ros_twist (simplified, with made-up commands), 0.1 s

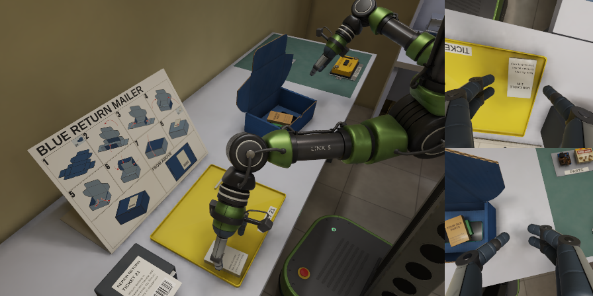R 442 -227 155, 42 -3 -91, 7 -100 6, 30, tips 0 -24 145, 12 23 146, -12 23 146. L 254 498 63, 0 1 -100, -28 96 1, 80, tips 0 49 146, 12 -48 147, -12 -48 147. Base. Camera 35 778 667, 49 -57 -66, -75 -66 1

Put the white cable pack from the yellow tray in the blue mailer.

right_twist: {linear: {x: 0.000, y: 0.000, z: 0.000}, angular: {x: 0.00, y: 0.00, z: 0.00}}
right_gripper: {position: 0.030}
right_thumb: {thumb_x: 0.000, thumb_y: 0.000, thumb_z: 0.000}
right_index: {index_x: 0.000, index_y: 0.000, index_z: 0.000}
right_middle: {middle_x: 0.000, middle_y: 0.000, middle_z: 0.000}
left_twist: {linear: {x: -0.004, y: 0.001, z: -0.089}, angular: {x: 0.00, y: 0.00, z: 0.00}}
left_gripper: {position: 0.072}
left_thumb: {thumb_x: 0.000, thumb_y: -0.018, thumb_z: 0.000}
left_index: {index_x: 0.000, index_y: 0.024, index_z: 0.000}
left_middle: {middle_x: 0.000, middle_y: 0.019, middle_z: 0.000}
cmd_vel: {linear: {x: 0.000, y: 0.000}, angular: {z: 0.00}}
